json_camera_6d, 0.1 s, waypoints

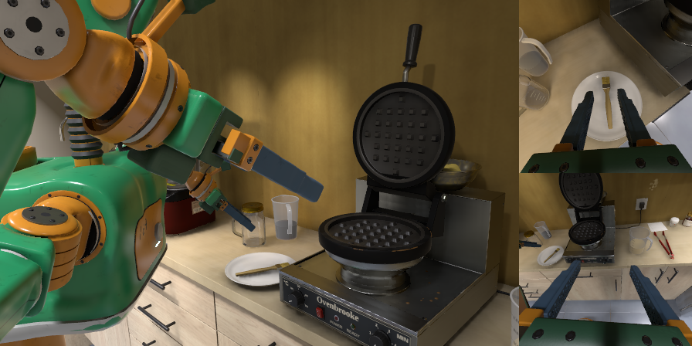R 12 0 364, 59 32 74, 68 30 -67, 80. L -30 133 1017, 72 63 31, 25 19 -95, 38. Camera 495, -5 -98 -21
{"right": {"position": [0.012, 0.000, 0.364], "rotation": [0.438, -0.898, 0.040, 0.676, 0.300, -0.673], "gripper": 0.080}, "left": {"position": [-0.030, 0.133, 1.017], "rotation": [0.653, -0.757, 0.022, 0.247, 0.186, -0.951], "gripper": 0.038}}

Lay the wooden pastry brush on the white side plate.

{"done": true}
